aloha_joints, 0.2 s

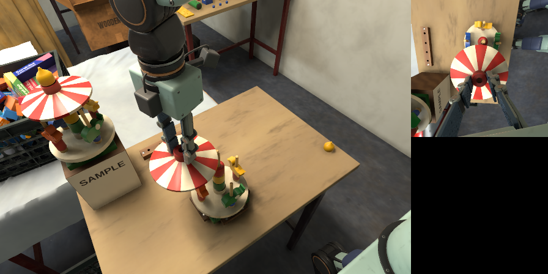R joints -32 14 -1 105 1 61 -79, 413 228 272, 0 1 -100, -95 -33 -1, 33. Torso joints 356. Base. Camera 105 330 656, 59 -31 -75, -53 -85 -7
[-0.552, 0.246, -0.021, 1.831, 0.013, 1.057, -1.379, 0.24, 0.356, 0.000, 0.000, 0.000]

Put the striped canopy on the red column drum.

[-0.482, 0.181, -0.043, 1.890, 0.017, 1.074, -1.490, 0.17, 0.356, 0.000, 0.000, 0.000]
